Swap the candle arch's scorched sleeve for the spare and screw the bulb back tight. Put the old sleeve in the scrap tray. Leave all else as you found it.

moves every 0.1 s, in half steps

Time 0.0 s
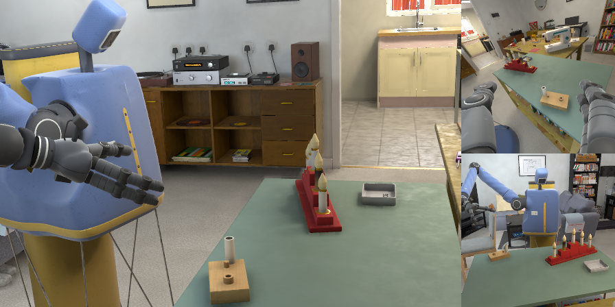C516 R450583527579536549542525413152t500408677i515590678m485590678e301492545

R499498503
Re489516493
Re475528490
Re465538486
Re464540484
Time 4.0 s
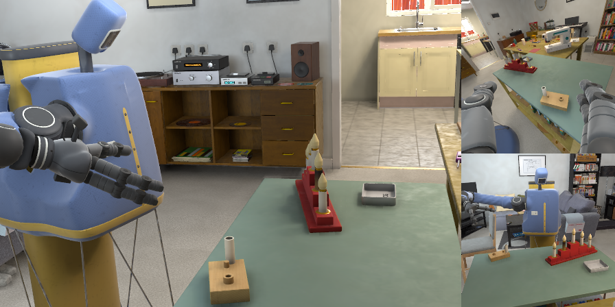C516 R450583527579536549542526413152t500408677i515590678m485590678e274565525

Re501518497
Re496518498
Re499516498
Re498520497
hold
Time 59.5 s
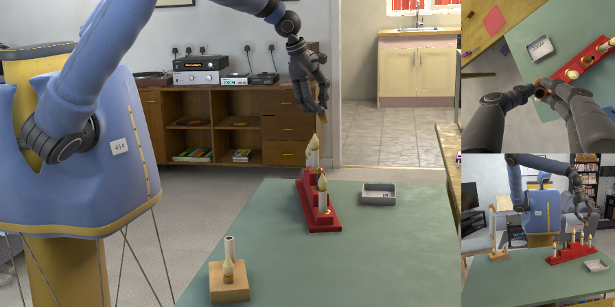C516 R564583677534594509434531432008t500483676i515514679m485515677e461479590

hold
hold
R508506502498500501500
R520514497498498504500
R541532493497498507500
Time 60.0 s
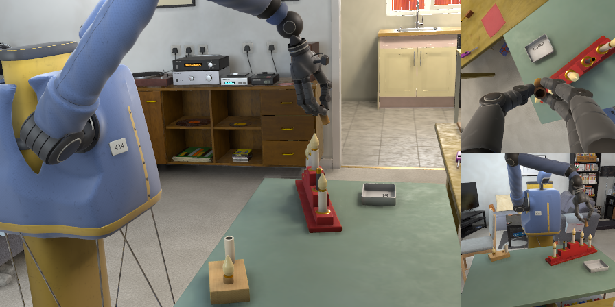C516 R566585677533594508434529431008t500483676i515514679m485515677e463480591

R557546490497496507500
R571558486496498505500
R577562483495498503500
R578564482t500514494i500487494m500490496e556548529
R579566484t500515494i500486494m500489496e555550524
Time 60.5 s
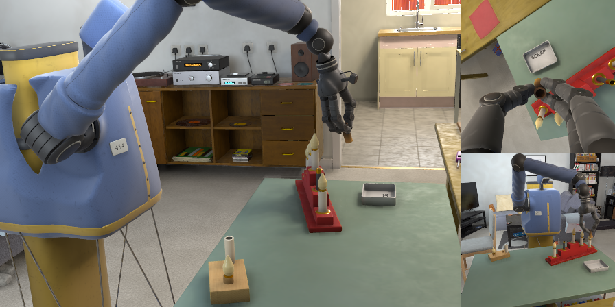C516 R584600672528596506434524429008t500483676i515514678m485515677e476490598

R577568483t500517492i500484493m500488495
R575570484498500501500
R569572485496500512500
R561572488493500523500t500517493
R545562493492502529500
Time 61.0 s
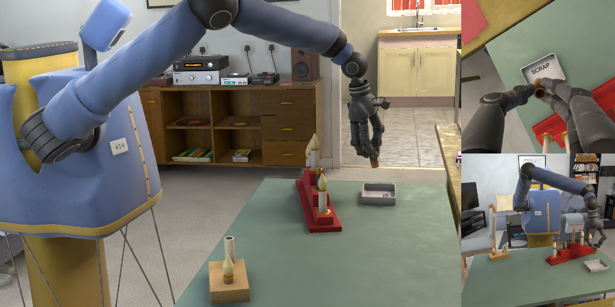C516 R603620667519598504432516428008t500484676i515513678m485515677e492506610

R529550498494502528500e554574591
R514536500495500522500t500514494i500487494m500489496e546572570
R506530501496500517500t500513495i500488495m500491497e539568551
R501522502498500508500t500511496i500489496m500492497e528550530
R498518501e516532511
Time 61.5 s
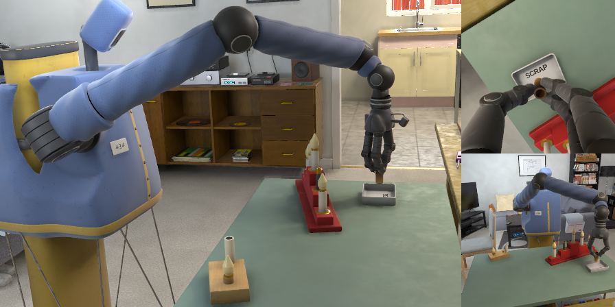C516 R607630667500600500430500428008t500483676i515513678m485515678e502521625

Re509522504
Rt500512495
hold
hold
R498508501t500511496i500490496
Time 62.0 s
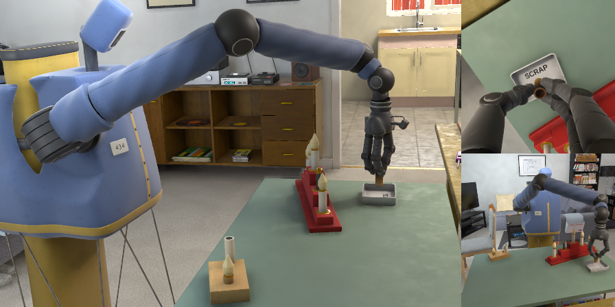C516 R607631667500600500430500428008t500483676i515513678m485515678e502522625

R498516501t500509497i500491497m500494498
R498526501t500508497i500492497m500495498
R498530501t500507497i500493497m500496498
R497532499
R497526499t500506498m500496499
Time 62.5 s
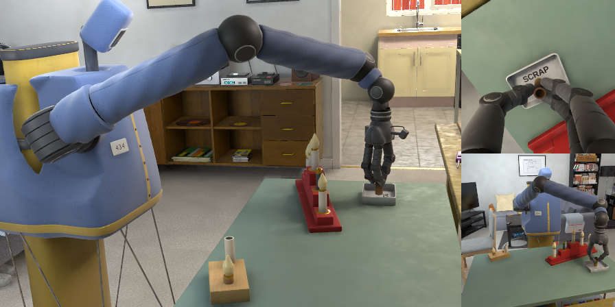C516 R607639667500600500430500428009t500483676i515514678m485515677e504526623

R498518501i500494498e513528499
R498512501m500497499e514530500
R498508501t500506498e513528499
R498504501e512524500
Rm500496499
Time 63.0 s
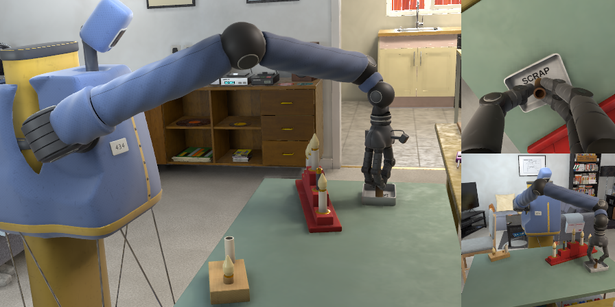C516 R607642667500600500430500428010t500482677i515514678m485515677e506531621

Rt500507497i500493497
Rt500508497m500495499
hold
Rt500506498i500495498m500497499
Rt500502500i500498500m500499500
R496500500t500499500i500501500m500501500
Rt500498500i500502500m500502500
Rt500497500i500503500m500504500
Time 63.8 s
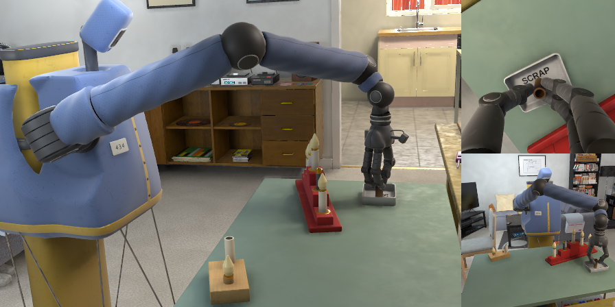C516 R607642667501600500430500428012t500481677i515515678m485516678e506531621

R498500501t500496500i500505500m500505500
Rt500487500i500516500m500514500
Rt500487500i500516500m500514500
Ri500512500m500511500
hold
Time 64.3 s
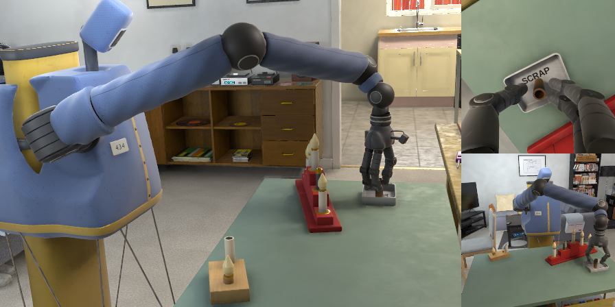C516 R607642667500600500430500428041t500467677i515531678m485531678e506531621

R498496501t500501500i500499500m500499500
R498484501m500498500
R497468499
R493440497500500493500
R489416493502500485500
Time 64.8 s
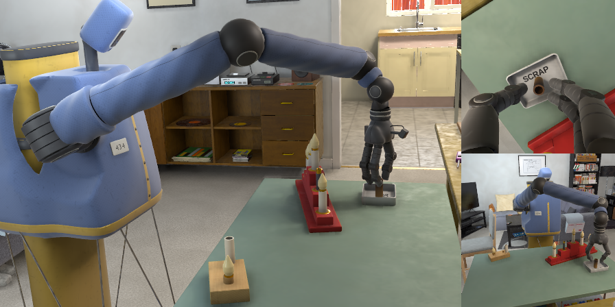C516 R607636667502600500430501428039t500468677i515530678m485530678e504527620

R475404478503500479500
R459408464503500475500
R443420451503500475500
R431432439504500476500
R426446431502500480500
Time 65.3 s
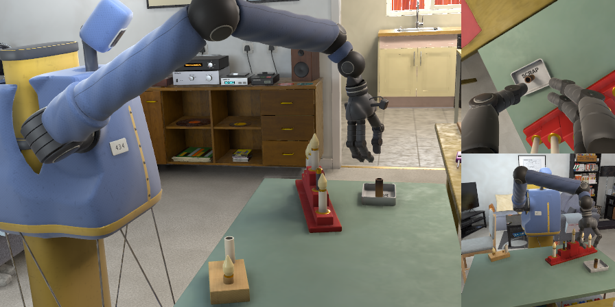C516 R596614656524597502432518429039t500468677i515530678m485530678e488508590

R424458427500500481500
R421470427499500487500e425470398
R417476424497500492500e425474410
R417480424495500496500e429480420
R419486423e432486425
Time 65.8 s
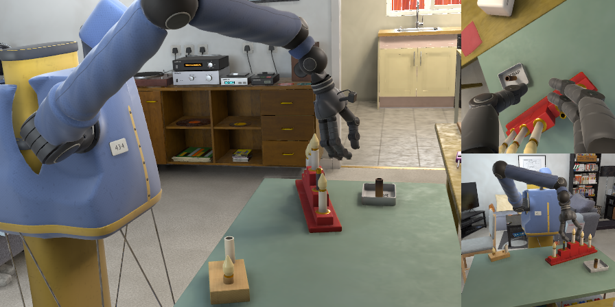C516 R576606636536593501435526428039t500468677i515530678m485530678e467500563

R421490422497502502500
R421492422495502503500
R419496423493500504500
R419498423493500504500e430496440
R419500423494502506500e426498442
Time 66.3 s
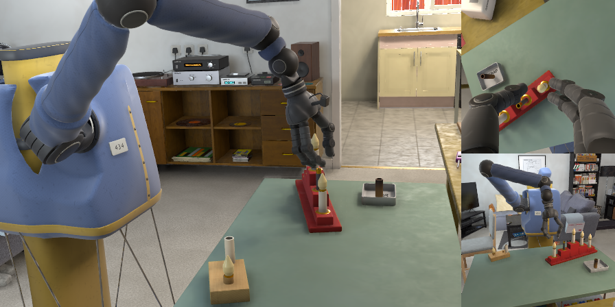C516 R555605615535593497435523428039t500468677i515530678m485530678e448497544

R421500422e426502442
R420502420494502506500e426506442
R420502420493502504500e426508445
R421506422494502506500e425514448
R422506424495500508500e424516451
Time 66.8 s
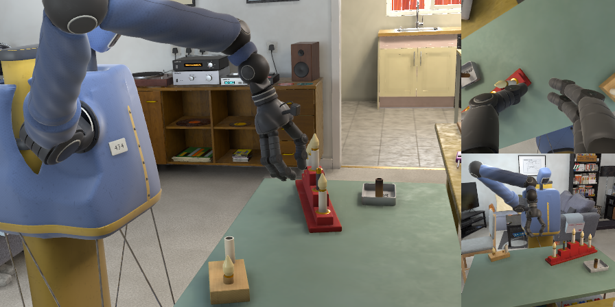C516 R533606593533594493433518428039t500468677i515530678m485530678e427499529

R422506424495500510500e429518455
R421508422497502514500e431520458
R422512424499502517500e435524460
R422514424501500521500e438526461
R424518423502500522500e443530462
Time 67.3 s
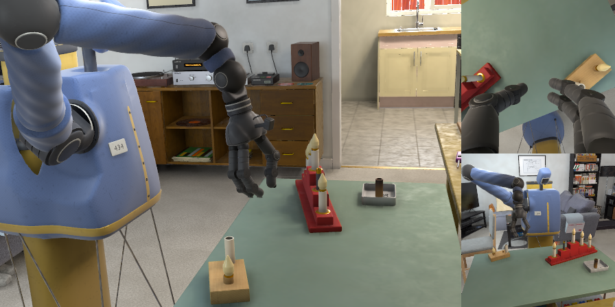C516 R513610573522597492431509428039t500468677i515530678m485530678e407504518

R425524422505502523500e449534463
R432532429507502522500e456536466
R440538438507500522500
R456544456507500519500
R474544474507500515500
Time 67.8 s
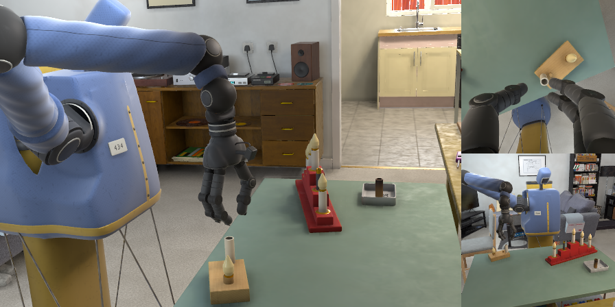C516 R496619555504600499430502428039t500468677i515530678m485530678e396513509

R489536490
R496524500
R498510504498500501500
hold
hold
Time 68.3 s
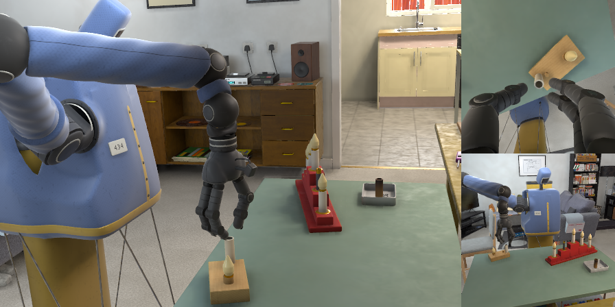C516 R494625554500600500430500428039t500468677i515530678m485530678e398516508

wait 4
R500496504
hold
hold
hold
R499502503t500506500i500495500m500496500
R499508503
